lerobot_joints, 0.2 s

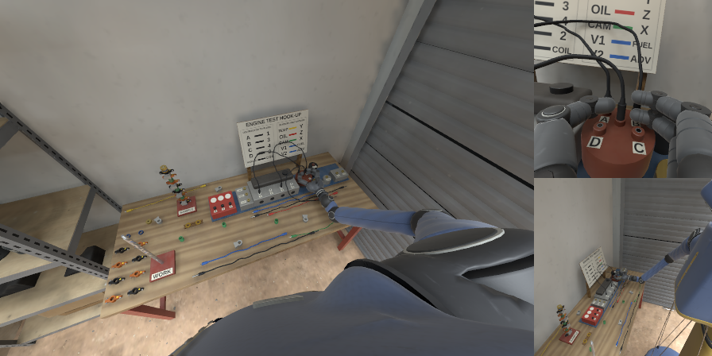R joints 18 51 -66 72 49 4 154, 830 -544 126, 100 6 0, 6 -100 5, 22, tips 0 -23 159, 15 21 160, -15 22 160. Torso joints 926. Base. Camera 129 -35 1011, 62 -21 -75, -33 -94 0
{"j1.pos": 18.0, "j2.pos": 51.3, "j3.pos": -66.1, "j4.pos": 72.0, "j5.pos": 49.4, "j6.pos": 3.7, "j7.pos": 153.5, "grip.pos": 14, "thumb_x.pos": 0.0, "thumb_y.pos": -22.8, "thumb_z.pos": 158.7, "index_x.pos": 15.2, "index_y.pos": 21.5, "index_z.pos": 159.8, "middle_x.pos": -15.2, "middle_y.pos": 21.9, "middle_z.pos": 160.1, "t1.pos": 926.0, "forward.pos": 0.0, "left.pos": 0.0, "turn_left.pos": 0.0}

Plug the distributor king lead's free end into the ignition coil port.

{"j1.pos": 16.8, "j2.pos": 54.1, "j3.pos": -67.6, "j4.pos": 76.1, "j5.pos": 51.7, "j6.pos": 2.2, "j7.pos": 153.2, "grip.pos": 15, "thumb_x.pos": 0.0, "thumb_y.pos": -22.7, "thumb_z.pos": 158.7, "index_x.pos": 15.2, "index_y.pos": 21.9, "index_z.pos": 159.6, "middle_x.pos": -15.2, "middle_y.pos": 21.5, "middle_z.pos": 159.9, "t1.pos": 925.3, "forward.pos": 0.0, "left.pos": 0.0, "turn_left.pos": 0.0}
